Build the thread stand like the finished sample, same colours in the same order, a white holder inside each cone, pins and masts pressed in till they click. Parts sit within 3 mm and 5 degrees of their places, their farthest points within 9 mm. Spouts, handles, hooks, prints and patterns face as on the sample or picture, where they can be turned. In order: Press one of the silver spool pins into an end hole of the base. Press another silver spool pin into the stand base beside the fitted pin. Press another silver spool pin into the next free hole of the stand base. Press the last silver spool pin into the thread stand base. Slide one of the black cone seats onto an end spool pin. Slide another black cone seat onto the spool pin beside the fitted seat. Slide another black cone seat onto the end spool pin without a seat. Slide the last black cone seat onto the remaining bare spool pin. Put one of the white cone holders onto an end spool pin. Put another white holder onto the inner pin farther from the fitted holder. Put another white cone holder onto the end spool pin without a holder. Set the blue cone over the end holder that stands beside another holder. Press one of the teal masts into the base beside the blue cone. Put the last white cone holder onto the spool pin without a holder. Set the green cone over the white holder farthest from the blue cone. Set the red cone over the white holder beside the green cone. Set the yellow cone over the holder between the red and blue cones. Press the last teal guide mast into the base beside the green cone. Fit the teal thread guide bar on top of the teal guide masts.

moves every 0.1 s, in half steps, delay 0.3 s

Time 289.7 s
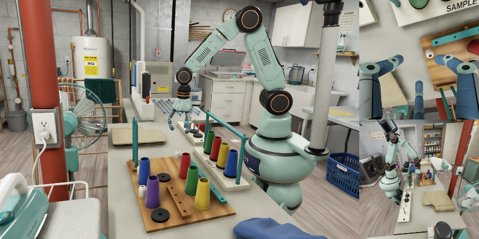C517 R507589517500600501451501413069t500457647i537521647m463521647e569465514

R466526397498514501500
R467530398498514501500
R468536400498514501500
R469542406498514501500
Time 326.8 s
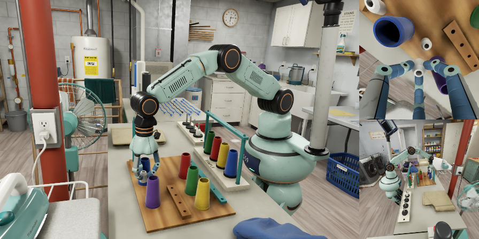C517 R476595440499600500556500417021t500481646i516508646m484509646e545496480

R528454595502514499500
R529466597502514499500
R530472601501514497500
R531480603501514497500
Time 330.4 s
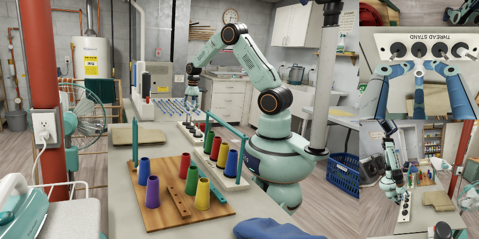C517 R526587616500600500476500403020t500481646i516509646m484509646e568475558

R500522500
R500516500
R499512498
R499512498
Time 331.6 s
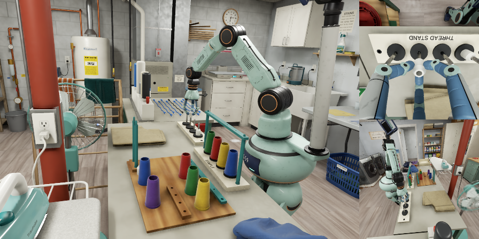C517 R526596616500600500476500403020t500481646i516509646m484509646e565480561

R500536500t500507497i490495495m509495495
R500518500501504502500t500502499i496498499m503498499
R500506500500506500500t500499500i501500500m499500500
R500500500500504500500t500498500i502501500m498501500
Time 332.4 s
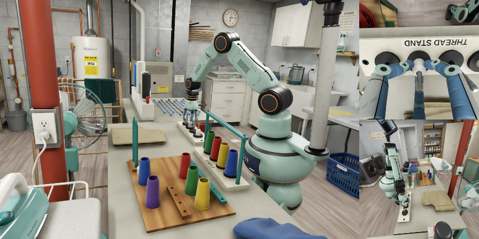C517 R526610616500600500473500404026t500479646i518510646m482510646e561486565

R500474500t500496500i505503500
R499450498
R497426488t500498501m498501501
R495410476t500498501i502501501m498501501
R490410456i501501500
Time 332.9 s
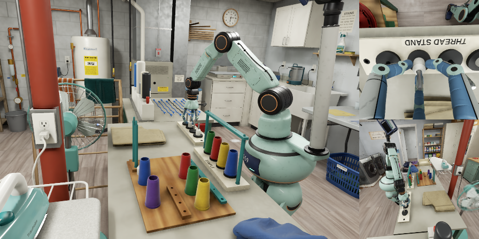C517 R526604616500600500473500404034t500475646i522512646m479512646e563483563

R486420438i501501500
R479436424t500499500m499501500
R477448411
R475464406
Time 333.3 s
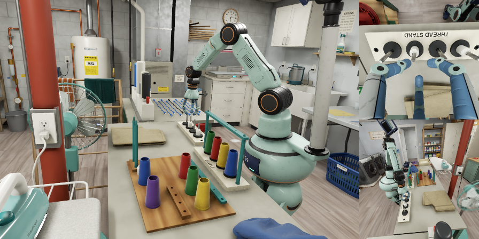C517 R524587609500600500473500404037t500473647i523513647m477513647e569472552

R473476402
R474486399
R473490398
R474496399
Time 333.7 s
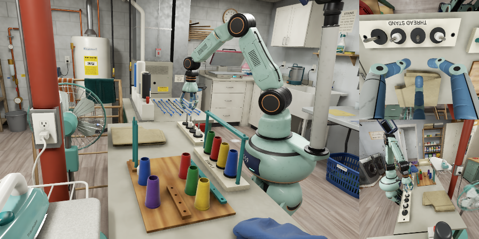C517 R519577589500600501473500404039t500473647i524514647m476514647e573465538

R472502396500498500500
R473506398
R473508398
R473506398
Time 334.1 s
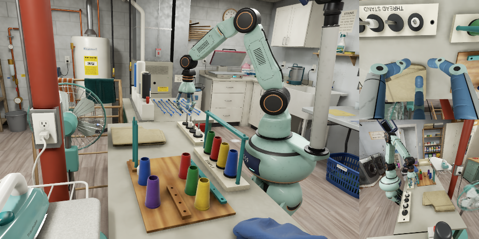C517 R513575563500600501473501404039t500473647i524514647m476514647e575462528

R473508398
R473508398
R473508398
R472508396
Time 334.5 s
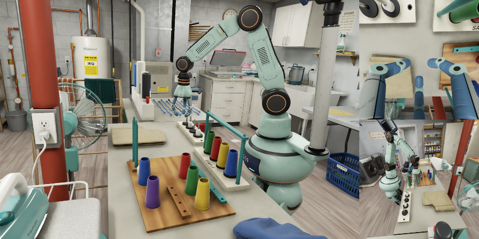C517 R508577543500600501474501404039t500473647i524514647m476514647e575462521

R472508400
R472508400498498501500
R473508398
R473508398
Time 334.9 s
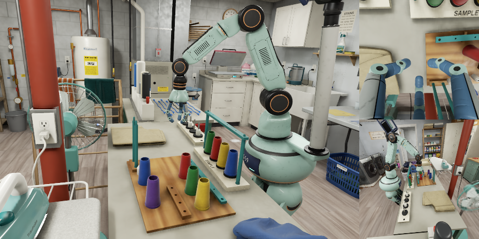C517 R502578520500600501474501404039t500473647i524514647m476514647e571464515

R471510398
R472510400
R472512400
R472516400
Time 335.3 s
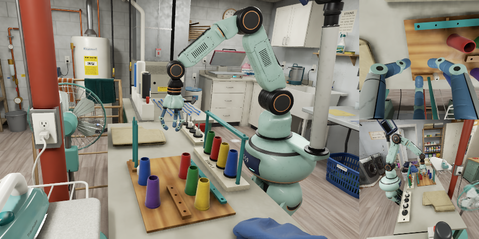C517 R496580497500600501475501403039t500473647i524514647m476514647e566467507

R474520399
R474524399498498501500
R473530402
R474540404
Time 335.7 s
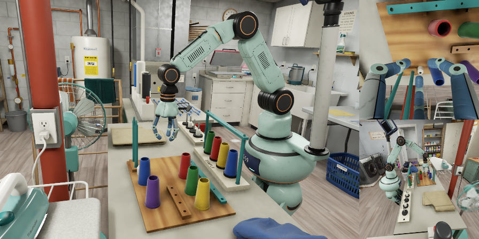C517 R491583474500600501475501403039t500473647i524514647m476514647e559474497

R476550412
R481560427
R486566447
R492562473
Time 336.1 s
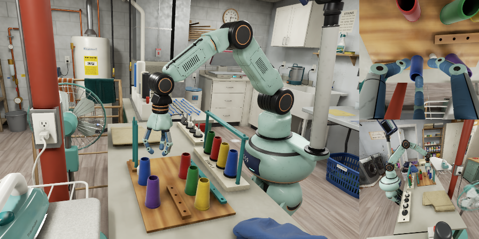C517 R485593450500600501475501403039t500473647i524514647m476514647e551486486

R496550491
R499528498
hold
hold
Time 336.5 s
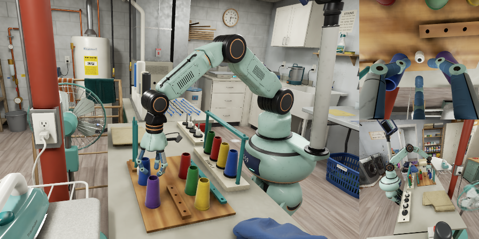C517 R483606443500600501475501403039t500473647i524514647m476514647e546496480

R501500502
R501504502
R500520500
R500536500t500505500i496498500m505497500
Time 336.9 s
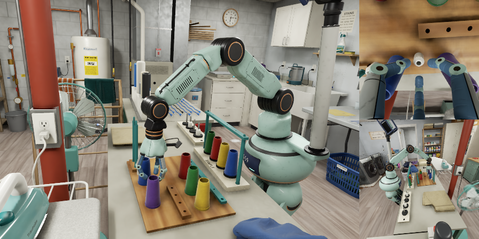C517 R483607443500600500475500403039t500473647i524514647m476514647e546496480

R498542501
R498534501t500505500i496497500m505497500
R500520500t500505500i496497500m505497500
Rt500505500i496497500m505497500
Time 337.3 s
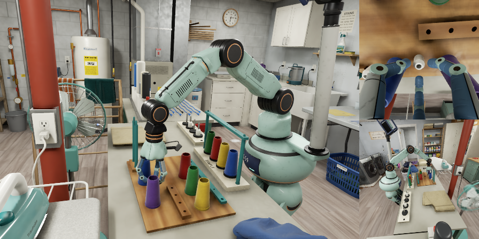C517 R483613443500600500475500403032t500476647i521512647m479512647e544500479

Rt500505500i496498500m505497500
Rt500501499i499500499m502499499
Rt500505497i494497497m507496496
Rt500509496i488493494m512493493
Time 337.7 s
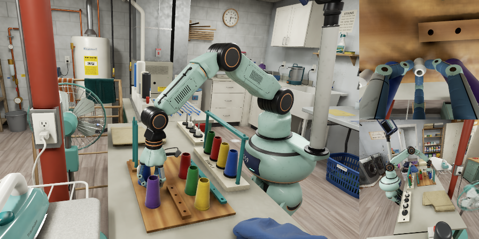C517 R483616443500600500475500403023t500481647i518510647m483510647e543501479

R500496500t500511495i486492493m514492492
R500474500i486492493
R500448500
R501422502
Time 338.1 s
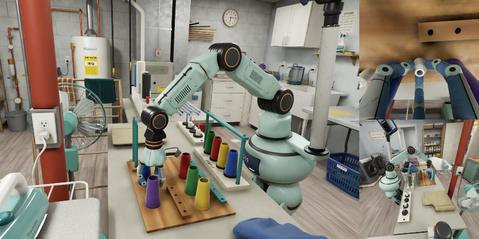C517 R483616443500600500475500403021t500482646i517510646m485509646e543501479

R502408508
R505408524
R510418544
R515436568
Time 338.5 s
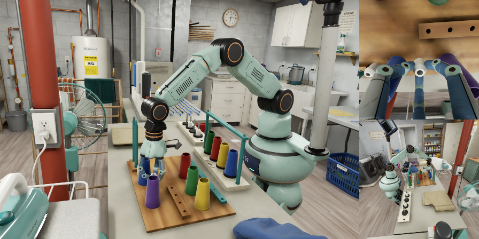C517 R483603443499600500475500403020t500483646i517510646m485509646e548492482

R519452586
R520470597
R521482601
R523490604
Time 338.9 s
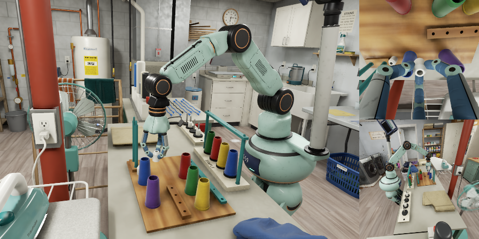C517 R485586455499600500475500403020t500483646i517510646m485509646e555480491

R522496607
R521498605
R522498607
R523498604
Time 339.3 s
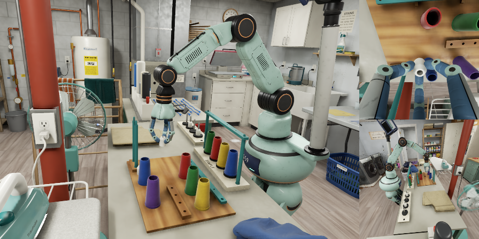C517 R490582481499600500475499403020t500483646i517510646m485509646e561472502

R522498602
R520496603
R522498602
R521498605
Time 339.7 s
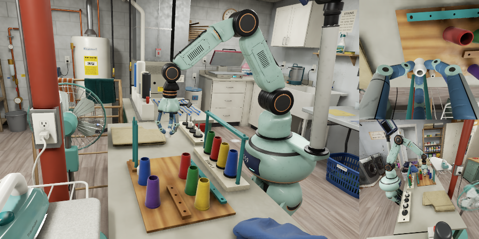C517 R494582502499600500475499403020t500483646i517510646m485509646e565467511

R521498605
R521496605
R523496604
R522498602
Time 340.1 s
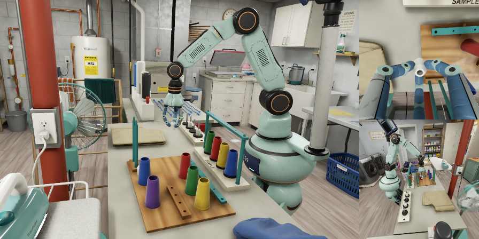C517 R499581525499600500475499403020t500483646i517510646m485509646e568465519

R521498605i485492492m512493494
R520498608
R520498603
R522498602
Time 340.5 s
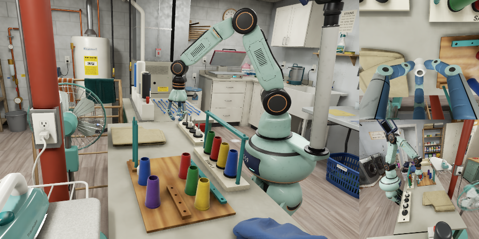C517 R504581548499600500475500403020t500483646i517510646m485509646e569465526

R521496605
R522498607
R522500607
R520500603
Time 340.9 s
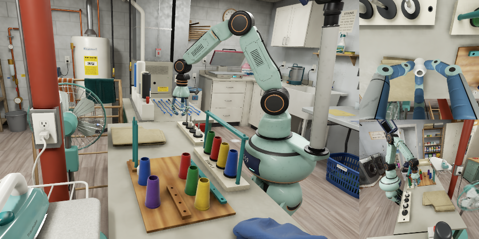C517 R508580572499600500475500403020t500482646i517510646m485509646e568467535

R520500603
R520500603500500500500
R521502605
R520506603m513494494
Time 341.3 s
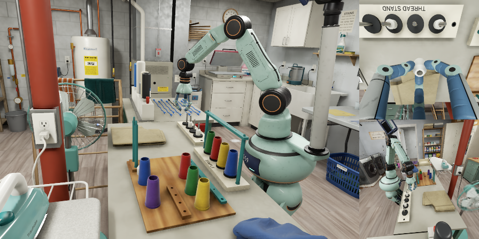C517 R513580598500600500475500403020t500482646i517510646m485509646e567471547

R521510605502500499500
R520516593
R515522577
R509526551
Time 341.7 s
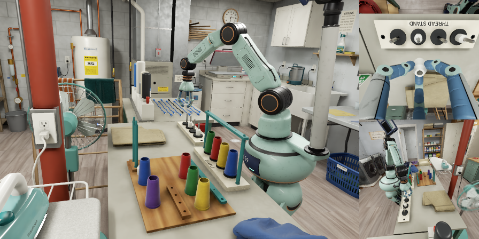C517 R518581619500600499476499403020t500483646i517510646m485509646e565479560

R506530526
R503520510
hold
hold
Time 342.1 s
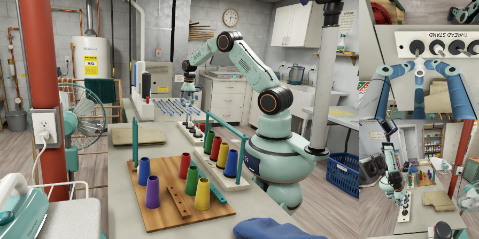C517 R520586634500600499476499403020t500483646i517510646m485509646e564486569

hold
R501510497
R501520497
R499520498
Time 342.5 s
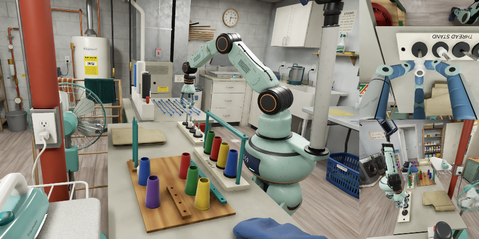C517 R520588635500600500476500403020t500483646i517510646m485509646e564486569

R500516500
R500512500
R500510500
R500506500
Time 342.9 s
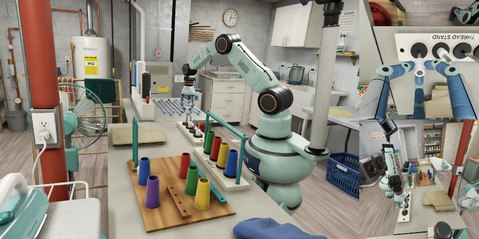C517 R520591634500600500476500403020t500483646i517510646m485509646e563488570

hold
hold
R500522500
R500546500
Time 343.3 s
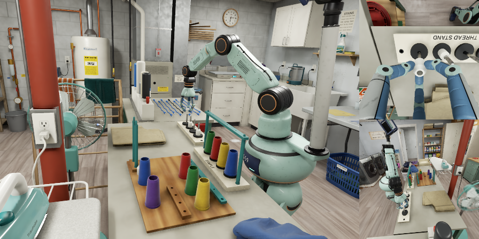C517 R521593634500600500476500403020t500483646i517510646m485509646e563488571

R500562500
R500564500
R500552500
R500536500t500507497i489493495m510496496
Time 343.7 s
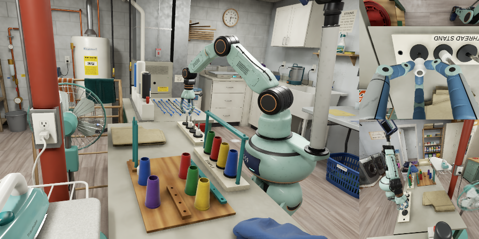C517 R521600634500600500475500403020t500483646i517510646m485509646e561492573

R500518500500504500500t500502499i496498499m503498499
R500504500500506500500t500499500i501501500m499500500
Rt500497500i502502500m497501500
hold
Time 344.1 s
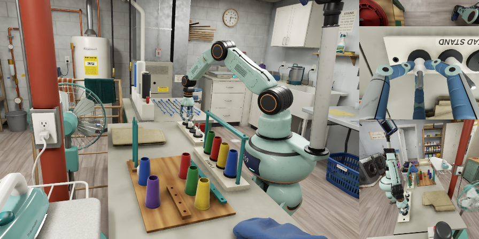C517 R521610634500600500475500403021t500482646i517510646m485509647e559496575

Ri501501500
Rt500499500i500499500m498501500
R500496500t500495500i503501500m495503500
R500474500i503502500
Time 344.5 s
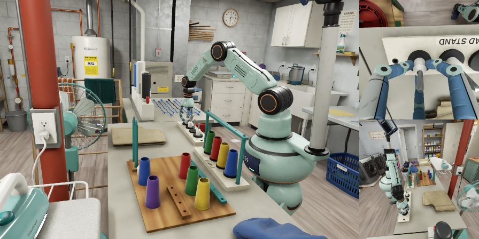C517 R520610634500600500473500404026t500479646i519511646m482510647e559496575

R501450497t500496500i503502500
R502426490
R503414479t500494500i505503500m495503500
R504418458t500491500i508505500m492504500
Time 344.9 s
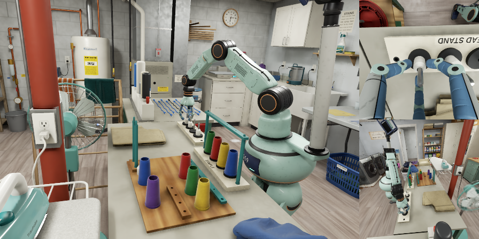C517 R520604634500600500473500404035t500474646i522513646m478513647e561493573

R507434435i507504500m493504500
R507452412
R505466398
R504482392
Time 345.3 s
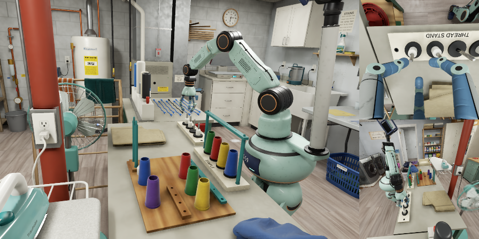C517 R522587625500600500473500404051t500466646i529517647m471516647e565480563

R502494393
R498498390
R497498391
R495498392500498500500
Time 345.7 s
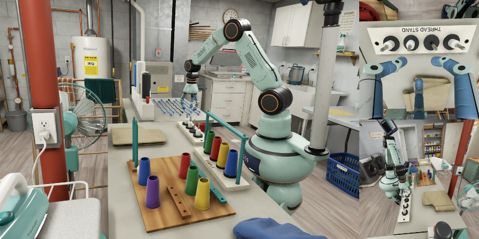C517 R523582599500600501473500404054t500465646i530518647m470518647e570469548

R492500391
R489500392
R484498392
R482498393
